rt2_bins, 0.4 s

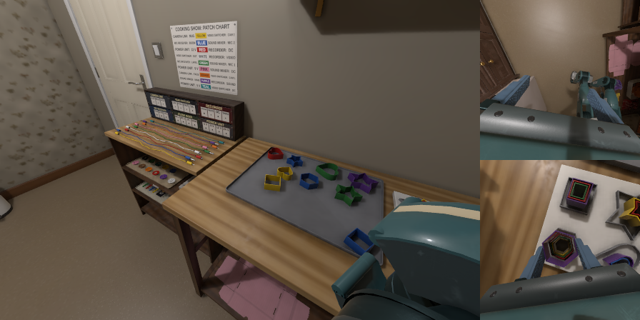R -39 -701 77, 22 31 -92, 83 -56 0, 57. L 332 434 296, 0 0 -100, 0 -100 0, 110. Base. Head -32 33. Camera 105 -47 472, 71 -44 -55, -53 -85 0

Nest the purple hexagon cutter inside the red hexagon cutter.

0 129 128 107 128 129 128 146 128 128 128 128 128 128 0 128 128 128 128 128
